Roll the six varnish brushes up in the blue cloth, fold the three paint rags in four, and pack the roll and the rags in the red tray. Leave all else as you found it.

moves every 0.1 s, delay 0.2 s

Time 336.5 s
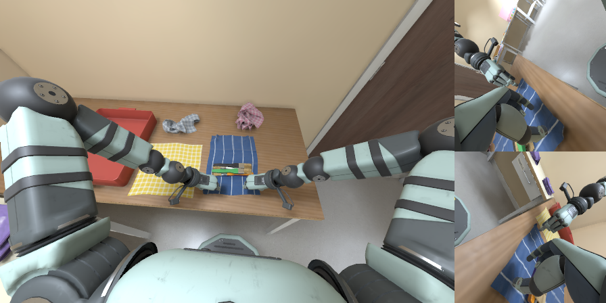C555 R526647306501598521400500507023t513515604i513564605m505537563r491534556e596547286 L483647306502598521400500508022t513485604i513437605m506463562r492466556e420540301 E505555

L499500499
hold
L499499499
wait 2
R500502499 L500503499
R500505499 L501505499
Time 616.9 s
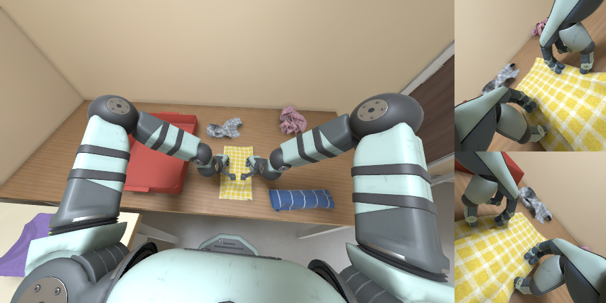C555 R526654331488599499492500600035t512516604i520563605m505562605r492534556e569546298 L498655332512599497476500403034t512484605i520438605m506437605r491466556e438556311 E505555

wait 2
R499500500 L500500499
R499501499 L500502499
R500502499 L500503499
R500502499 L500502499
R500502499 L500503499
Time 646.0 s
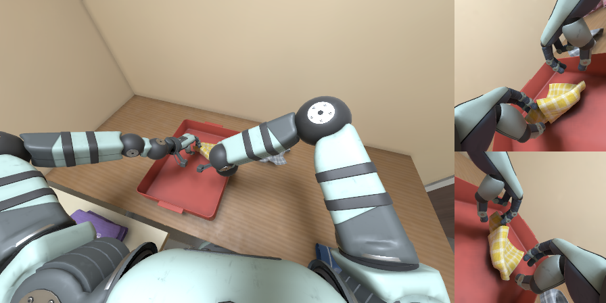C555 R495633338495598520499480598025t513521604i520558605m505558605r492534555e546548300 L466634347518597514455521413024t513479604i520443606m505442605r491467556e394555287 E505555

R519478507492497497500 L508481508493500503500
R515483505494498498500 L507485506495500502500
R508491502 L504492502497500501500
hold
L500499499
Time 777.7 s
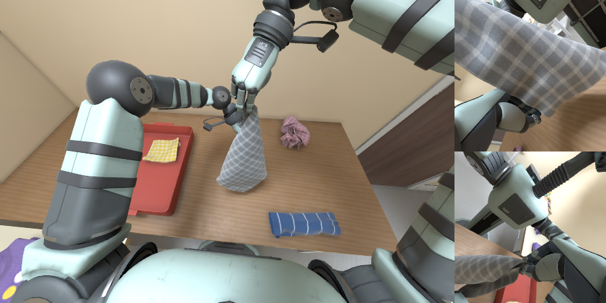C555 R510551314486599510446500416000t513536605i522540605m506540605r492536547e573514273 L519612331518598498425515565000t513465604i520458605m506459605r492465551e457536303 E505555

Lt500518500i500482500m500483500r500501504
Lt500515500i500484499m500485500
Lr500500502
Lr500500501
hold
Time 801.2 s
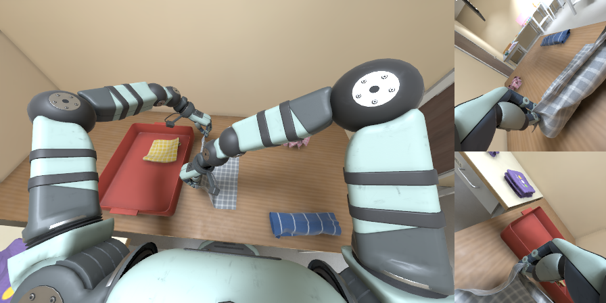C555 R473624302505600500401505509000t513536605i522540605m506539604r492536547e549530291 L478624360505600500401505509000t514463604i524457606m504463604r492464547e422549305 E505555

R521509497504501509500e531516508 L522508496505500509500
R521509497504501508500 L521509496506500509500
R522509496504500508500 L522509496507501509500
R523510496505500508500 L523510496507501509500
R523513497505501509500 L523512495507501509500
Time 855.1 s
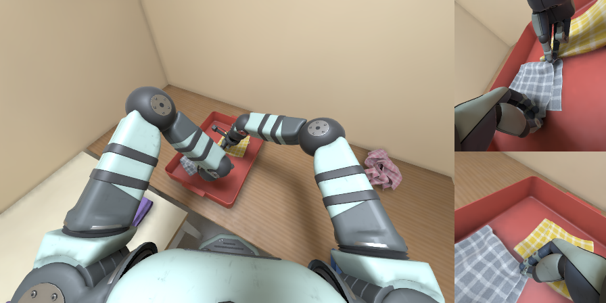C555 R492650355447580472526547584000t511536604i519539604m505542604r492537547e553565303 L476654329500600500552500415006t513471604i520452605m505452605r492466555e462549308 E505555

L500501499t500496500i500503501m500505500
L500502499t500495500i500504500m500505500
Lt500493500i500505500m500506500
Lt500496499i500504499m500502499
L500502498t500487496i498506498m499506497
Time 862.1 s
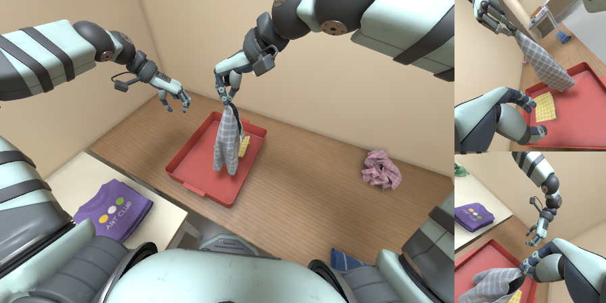C555 R501556327493599491414499552000t509537604i518537604m505544605r492537547e576513270 L459583352500600494400500495034t512484604i520437606m505437605r492466555e411527286 E505555

R512494487501491499500e510503496 L517498501498508499500
R505498494
hold
L499499499501500500500
hold
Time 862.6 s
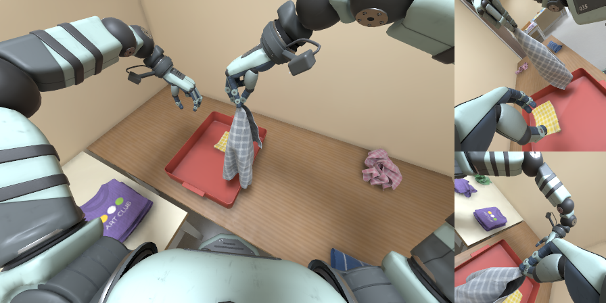C555 R507554321497600492407500538000t509537604i518537604m505544605r492537547e582513265 L467582353500600491400501509034t512484604i520437606m505437605r492466555e420528293 E505555

R501499499
hold
L500500498
L500500498 B500496493
B499489479
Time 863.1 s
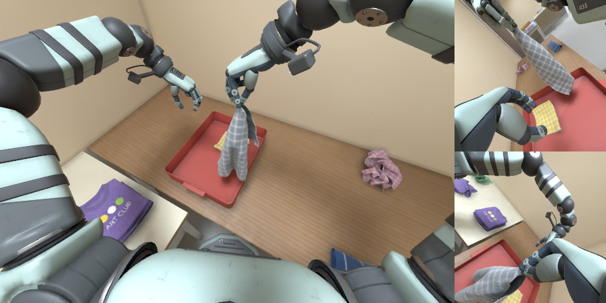C555 R507554321497600492408500538000t509537604i518537604m505544605r492537547e582513265 L467582353500600492400500509034t512484604i520437606m505437605r492466555e420528293 E505555

B499480463
B498472450
B497467440
B497464434
B497464433
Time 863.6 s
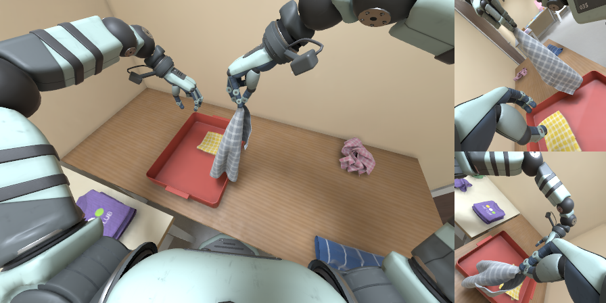C555 R508554321497600492408500538000t509537604i518537604m505544605r492537547e581513267 L468582353500600492400501509034t512484604i520437606m505437605r492466555e418527291 E505555

L497499498500500500500 B497467439
B497472448
B498479460
B499487475
hold
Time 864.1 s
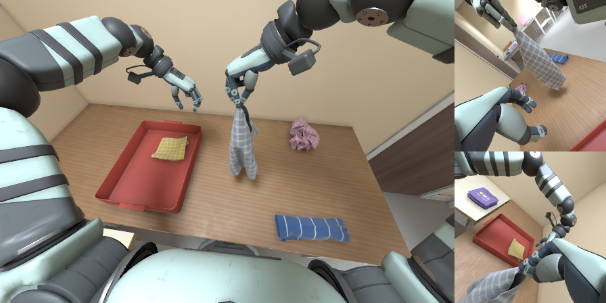C555 R507554321496600492408500538000t510537604i518537604m505544605r492537547e579512267 L467582353499600491400500509034t512484604i520437606m505437605r492466555e417527292 E505555

hold
L495500499
hold
hold
hold
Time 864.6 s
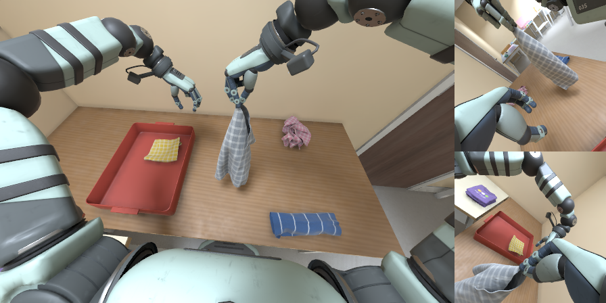C555 R507554321497600492407500538000t510537604i518538604m505544605r492537547e583512265 L467583353500600491400501509034t512484604i520437606m505437605r492466555e422528293 E505555

hold
hold
hold
hold
hold
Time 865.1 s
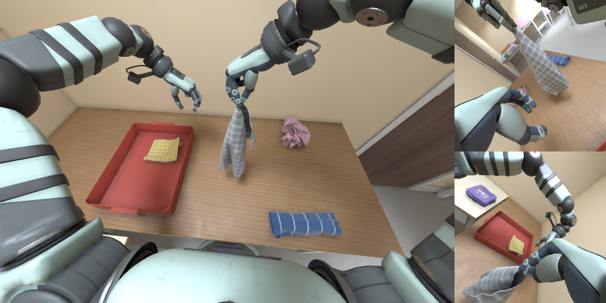C555 R507554321497600492408500538000t510537604i518536603m505544605r492537547e582513265 L467582353499600491400500509034t512484604i520437606m505437605r492466555e420527293 E505555

hold
hold
hold
hold
hold
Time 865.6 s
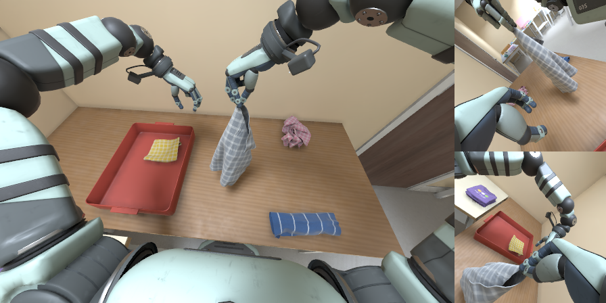C555 R507554321497600492408500538000t509537604i518536603m505544605r492537547e582513265 L467582353499600491400500509034t512484604i520437606m505437605r492466555e421527293 E505555

hold
hold
hold
hold
hold
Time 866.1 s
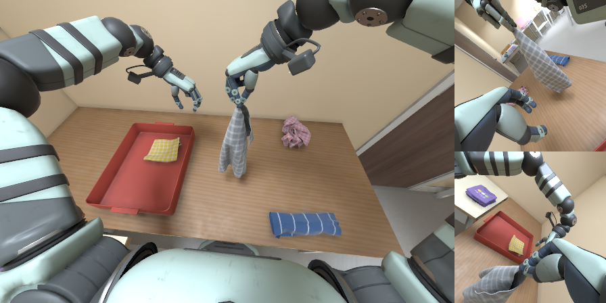C555 R507554321497600492408500538000t509537604i518536603m505544605r492537547e582513265 L467582353499600491400500509034t512484604i520437606m505437605r492466555e421527293 E505555

hold
hold
hold
hold
hold
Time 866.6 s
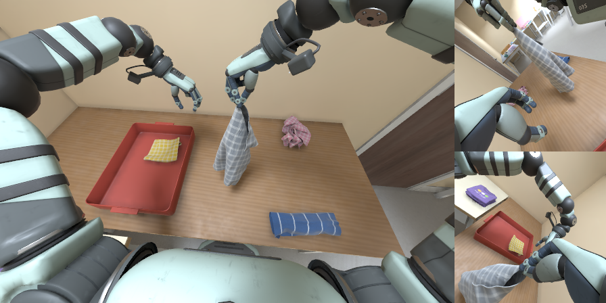C555 R507554321497600492408500538000t509537604i518536603m505544605r492537547e582513265 L467582353499600491400500509034t512484604i520437606m505437605r492466555e421527293 E505555

hold
hold
hold
hold
hold
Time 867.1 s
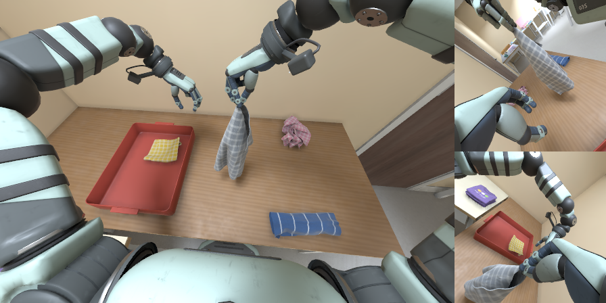C555 R507554321497600492408500538000t509537604i518536603m505544605r492537547e582513265 L467582353499600491400500509034t512484604i520437606m505437605r492466555e421527293 E505555

hold
hold
hold
hold
hold
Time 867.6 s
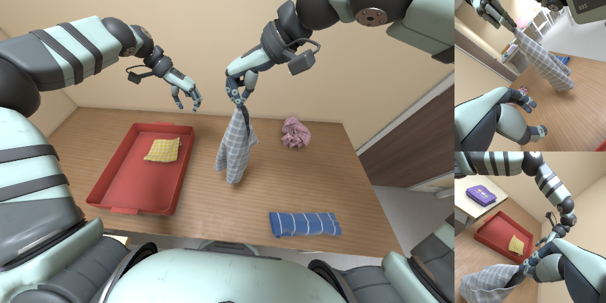C555 R507554321497600492408500538000t509537604i518536603m505544605r492537547e582513265 L467582353499600491400500509034t512484604i520437606m505437605r492466555e421527293 E505555

hold
hold
hold
hold
hold
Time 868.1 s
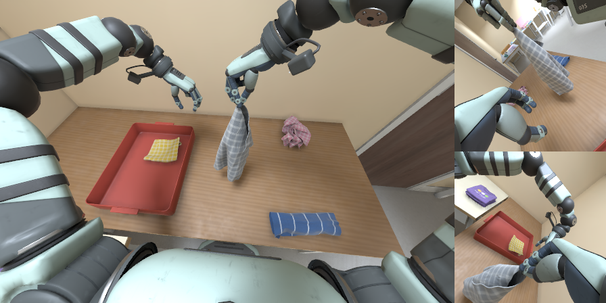C555 R507554321497600492408500538000t509537604i518536603m505544605r492537547e582513265 L467582353499600491400500509034t512484604i520437606m505437605r492466555e421527293 E505555

hold
hold
hold
hold
hold
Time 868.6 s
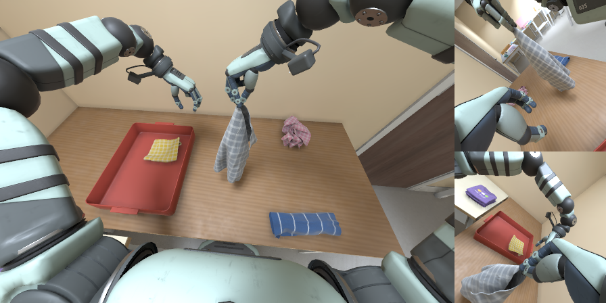C555 R507554321497600492408500538000t509537604i518536603m505544605r492537547e582513265 L467582353499600491400500509034t512484604i520437606m505437605r492466555e421527293 E505555

hold
hold
hold
hold
hold
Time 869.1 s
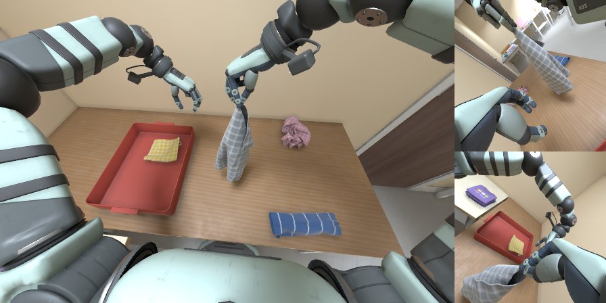C555 R507554321497600492408500538000t509537604i518536603m505544605r492537547e582513265 L467582353499600491400500509034t512484604i520437606m505437605r492466555e421527293 E505555

hold
hold
hold
hold
hold
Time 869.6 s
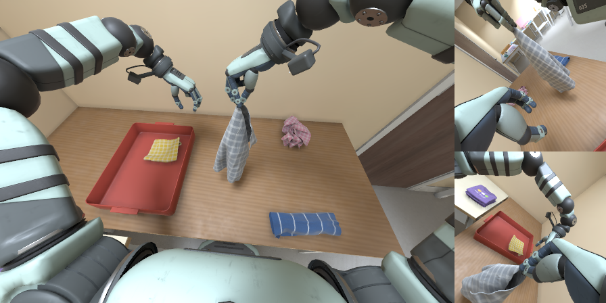C555 R507554321497600492408500538000t509537604i518536603m505544605r492537547e582513265 L467582353499600491400500509034t512484604i520437606m505437605r492466555e421527293 E505555

hold
hold
hold
hold
hold
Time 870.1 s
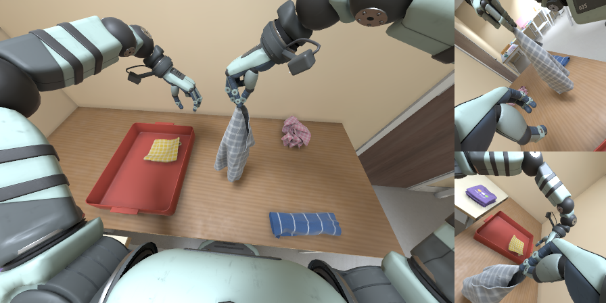C555 R507554321497600492408500538000t509537604i518536603m505544605r492537547e582513265 L467582353499600491400500509034t512484604i520437606m505437605r492466555e421527293 E505555

hold
hold
hold
hold
hold
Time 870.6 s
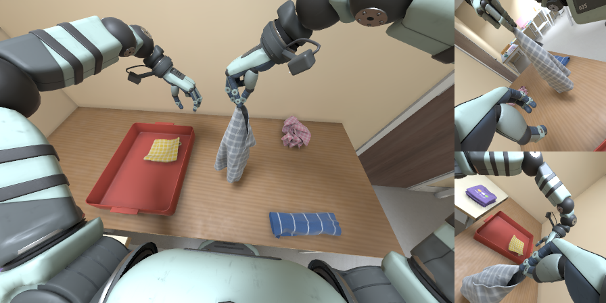C555 R507554321497600492408500538000t509537604i518536603m505544605r492537547e582513265 L467582353499600491400500509034t512484604i520437606m505437605r492466555e421527293 E505555

hold
hold
hold
hold
hold
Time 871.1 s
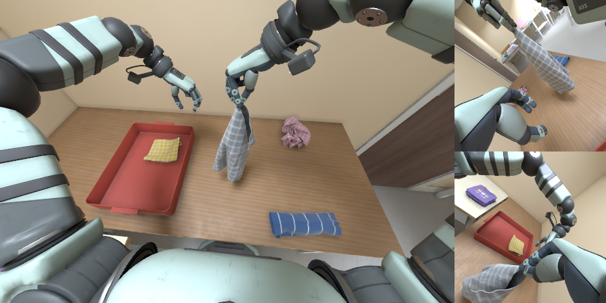C555 R507554321497600492408500538000t509537604i518536603m505544605r492537547e582513265 L467582353499600491400500509034t512484604i520437606m505437605r492466555e421527293 E505555

hold
hold
hold
hold
hold
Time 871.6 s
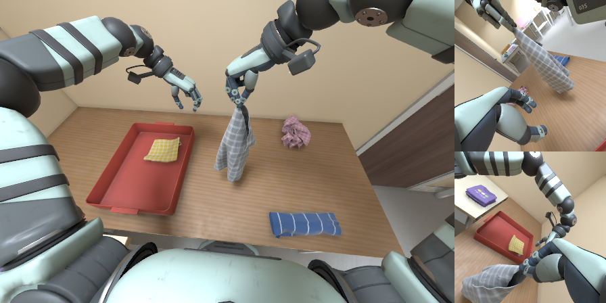C555 R507554321497600492408500538000t509537604i518536603m505544605r492537547e582513265 L467582353499600491400500509034t512484604i520437606m505437605r492466555e421527293 E505555

hold
hold
hold
R504499501500504501500 L501499499499497500500
R507499503499509501500 L501499499497493499500
R508500504498511501500 L501500498496491499500
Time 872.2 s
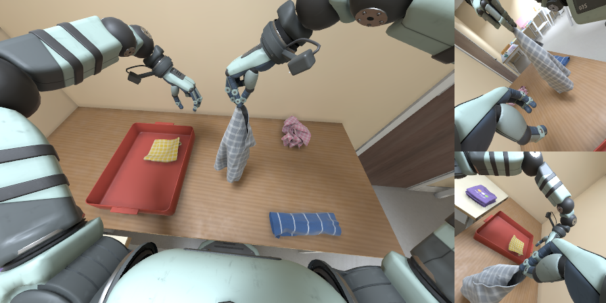C555 R507554321497600492408500539000t509537604i518536603m505544605r492537547e582513265 L467582353499600491400500509034t512484604i520437606m505437605r492466555e421527293 E505555

R508500504499511501500 L501500498496491499500
R508499505499511501500 L501499499496491499500
R508499505499512502500 L501499499496490499500
R509499505498513502500 L502500499496489499500
R509499506498514501500 L503500499496489499500
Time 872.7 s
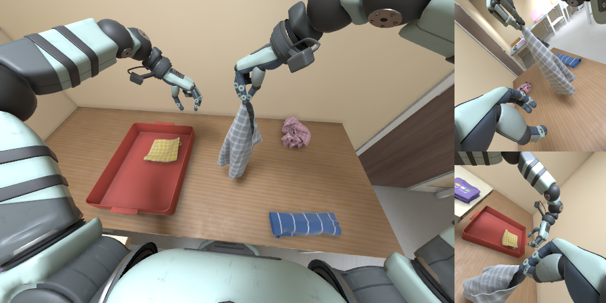C555 R511554324492599491418499557000t510537604i518536603m505543605r492537547e584513264 L468582353503599484400502492034t512484604i520437606m505437605r492466555e418529293 E505555

R509499506499514501500 L503499498495489499500
R509500506499514502500 L503499498495489499500
R509500506498515502500 L503500498495489499500
R509500506498515502500 L504500498495488499500
R508499506499515502500 L504499498495488499500
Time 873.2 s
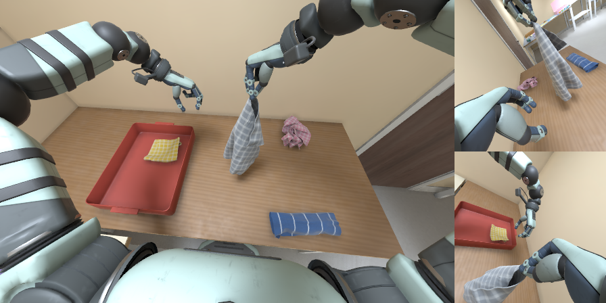C555 R516554328487599490436499577000t510537604i518535603m505544605r492537547e586513262 L469582352509597476404502471034t512484604i520437606m505437605r492466555e414531292 E505555

R508499507499515502500 L504499498495488499500
R508499507499515501500 L504499497495487498500
R508500506499516502500 L505499497495487496500
R507500506499516502500 L505499497495487495500
R507500506500515502500 L506499496495487494500
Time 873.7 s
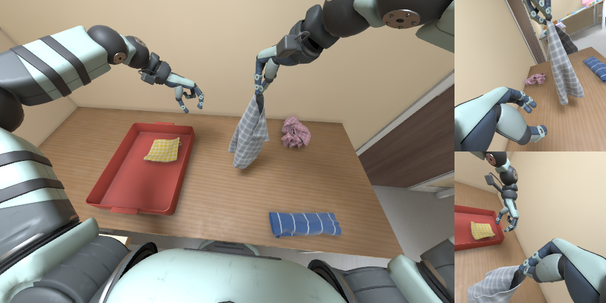C555 R520553333481598492461499592000t510537604i518535603m505544605r492537547e586512261 L472582352519594470414501448034t512484604i520437606m505437605r492466555e410533290 E505555

R507500506500515502500 L508499495495486494500
R507500506500515502500 L509499494495487494500
R507500506500515502500 L509498494495487494500
R507500505500514502500e496500505 L509498494496487495500
R506500505500514502500 L510498493496488495500e491510498
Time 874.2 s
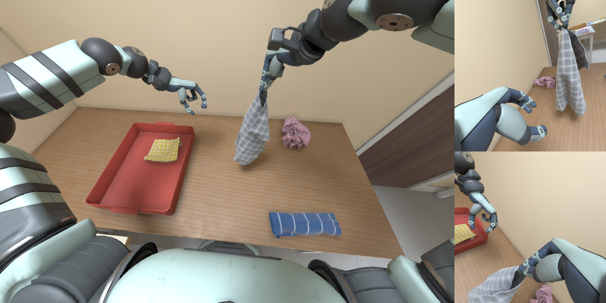C555 R524554337475597498489499599000t510537604i518535603m505544605r492537547e584510260 L476582350537587468430503428034t512484604i520437606m505437605r492466555e403538288 E505555

R506501506500514502500 L512498493496489495500
R505501506500513502500 L511498493496489495500
R505500505501512501500 L511498493496489495500
R505500504501512501500 L511498493496489495500
R504500503500512502500 L511498492497490495500
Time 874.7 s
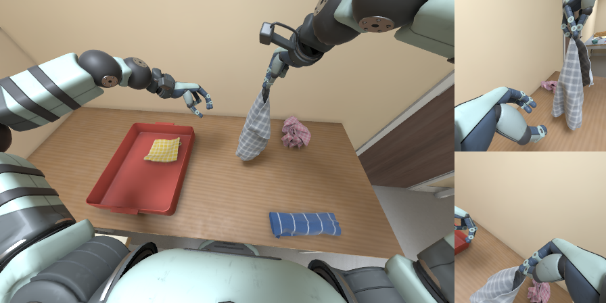C555 R527555341472596505515500599000t510537604i518535603m505544605r492537547e581510261 L482581347552581471449503414034t512484604i520437606m505437605r492466555e398542286 E505555

R504501503500511502500 L510498493497491496500
R504501504500509501500 L509498494497492497500
R502500502500505501500 L506498496498495498500
L503499498
hold
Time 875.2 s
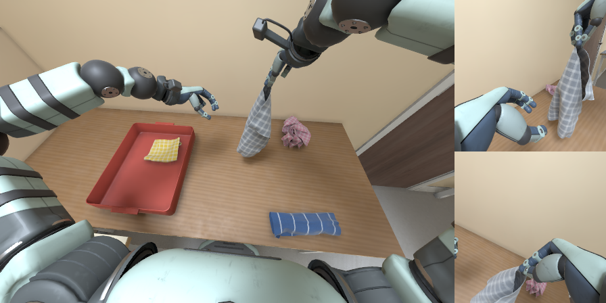C555 R529555344471595511534500594000t510537604i518535603m505544605r492537547e577508262 L488580344562575476464500407034t512484604i520437606m505437605r492466555e396544285 E505555

hold
hold
hold
hold
hold
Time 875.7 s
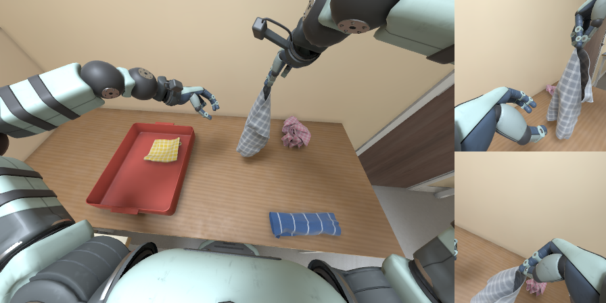C555 R528555344471595511535500594000t510537604i518535603m505544605r492537547e577508262 L488580344563574477465500406034t512484604i520437606m505437605r492466555e396544285 E505555

hold
hold
hold
hold
hold
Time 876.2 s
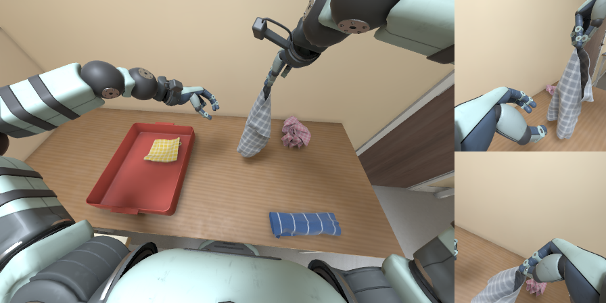C555 R528555344471595511534500594000t510537604i518535603m505544605r492537547e577508262 L488580344563574477465500406034t512484604i520437606m505437605r492466555e396544285 E505555

hold
hold
hold
hold
hold
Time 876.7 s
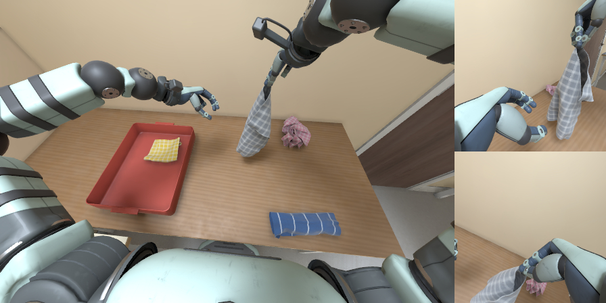C555 R528555344471595511534500594000t510537604i518535603m505544605r492537547e577508262 L488580344563574477465500406034t512484604i520437606m505437605r492466555e396544285 E505555

hold
hold
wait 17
L509496491500495497500t500499500i500503499
L519493484499491495500i500502499
L523491480499488494500t500494500i499504500m500502500
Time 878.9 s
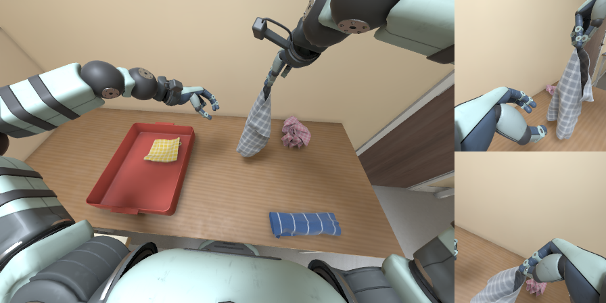C555 R528555344471595511534500594000t510537604i518535603m505544605r492537547e577508262 L488580344563574477465500406034t512484604i520437606m505437605r492466555e396544285 E505555

L525492480499487493500t500499500i500501500m500501500
L525495482499486492500t500499500i500499500
L524497484499485492500t501492498i500504499m500504499r500500499
L522498488499486492500t500499500i500500501m500500501r500500501
L521499491499488493500t500498500i500501500m500501500
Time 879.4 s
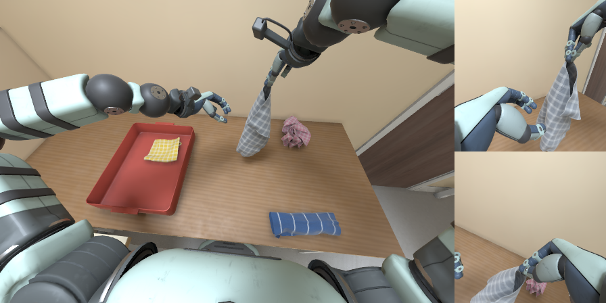C555 R528555344471595511535500594000t510537604i518535603m505544605r492537547e577508263 L500577336575565491487501401029t513481604i520440605m505439605r492466555e398541285 E505555

L519502494499493495500t499504501i500498500m500500501r500500501e520494513
L517505497i500499500e517499513
L515507499e515500511
L512509500t500501500e514501510
L510510500e511504510
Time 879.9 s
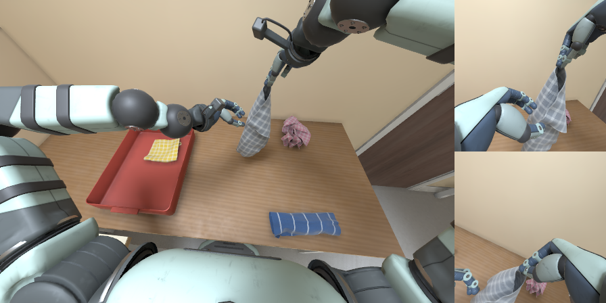C555 R528555344471595511535500594000t510537604i518535603m505544605r492537547e576508263 L511577332582557503504500400027t513480604i520441605m505440605r492466556e407536291 E505555

L508510500
L504506500
hold
hold
hold
